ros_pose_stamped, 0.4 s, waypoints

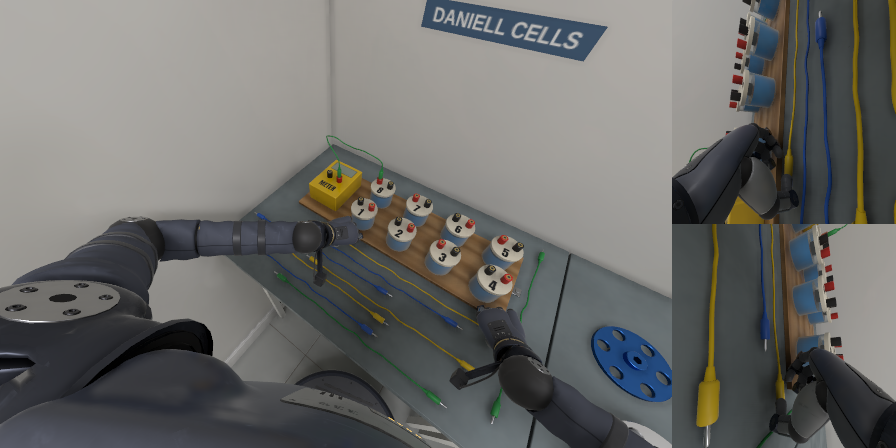R 395 -274 8, 24 -49 -84, 89 46 -1, 14, tips 17 26 107, 17 68 108, 6 44 75, -10 40 66, -22 39 60. L 520 159 10, 47 28 -84, -52 86 0, 14, tips 17 -26 106, 17 -67 107, 7 -43 75, -10 -40 66, -22 -39 60. Base. Camera 119 26 644, 56 21 -80, 35 -94 0
right_pose: {position: {x: 0.3946, y: -0.2742, z: 0.0083}, orientation: {x: 0.499, y: 0.819, z: -0.150, w: 0.240}}
right_gripper: {position: 0.0145}
right_thumb: {thumb_x: 0.0172, thumb_y: 0.0262, thumb_z: 0.1068}
right_index: {index_x: 0.0174, index_y: 0.0678, index_z: 0.1077}
right_middle: {middle_x: 0.0063, middle_y: 0.0436, middle_z: 0.0746}
right_ring: {ring_x: -0.0100, ring_y: 0.0402, ring_z: 0.0656}
right_little: {little_x: -0.0217, little_y: 0.0395, little_z: 0.0600}
left_pose: {position: {x: 0.5198, y: 0.1588, z: 0.0096}, orientation: {x: -0.257, y: 0.923, z: 0.077, w: 0.276}}
left_gripper: {position: 0.0141}
left_thumb: {thumb_x: 0.0172, thumb_y: -0.0262, thumb_z: 0.1065}
left_index: {index_x: 0.0175, index_y: -0.0673, index_z: 0.1074}
left_middle: {middle_x: 0.0066, middle_y: -0.0432, middle_z: 0.0746}
left_ring: {ring_x: -0.0097, ring_y: -0.0404, ring_z: 0.0660}
left_little: {little_x: -0.0217, little_y: -0.0387, little_z: 0.0597}
base: {forward: 0.0000, left: 0.0000, turn_left: 0.000}

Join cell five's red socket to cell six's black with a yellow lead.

right_pose: {position: {x: 0.3950, y: -0.2745, z: -0.0022}, orientation: {x: 0.499, y: 0.819, z: -0.150, w: 0.241}}
right_gripper: {position: 0.0144}
right_thumb: {thumb_x: 0.0172, thumb_y: 0.0261, thumb_z: 0.1068}
right_index: {index_x: 0.0171, index_y: 0.0675, index_z: 0.1069}
right_middle: {middle_x: 0.0063, middle_y: 0.0436, middle_z: 0.0748}
right_ring: {ring_x: -0.0101, ring_y: 0.0404, ring_z: 0.0664}
right_little: {little_x: -0.0215, little_y: 0.0395, little_z: 0.0601}
left_pose: {position: {x: 0.5198, y: 0.1589, z: -0.0015}, orientation: {x: -0.257, y: 0.923, z: 0.077, w: 0.276}}
left_gripper: {position: 0.0140}
left_thumb: {thumb_x: 0.0171, thumb_y: -0.0266, thumb_z: 0.1065}
left_middle: {middle_x: 0.0066, middle_y: -0.0432, middle_z: 0.0747}
left_ring: {ring_x: -0.0097, ring_y: -0.0405, ring_z: 0.0661}
left_little: {little_x: -0.0215, little_y: -0.0386, little_z: 0.0597}
base: {forward: 0.0001, left: 0.0000, turn_left: 0.000}
